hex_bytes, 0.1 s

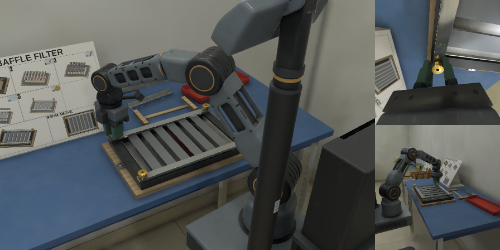R -223 716 1025, 0 100 0, 75 0 -66, 25. Base. Camera 766, 1 56 83, 100 -1 0

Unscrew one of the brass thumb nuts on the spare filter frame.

8047FD7FF80480053BFBF800800800
